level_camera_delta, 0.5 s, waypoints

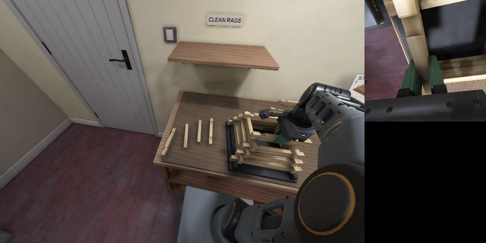R 377 391 266, 0 100 0, 19 0 98, 15. Base. Camera 1398, 0 74 67, 100 0 0

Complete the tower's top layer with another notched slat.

R500517500500501500485 B500500500
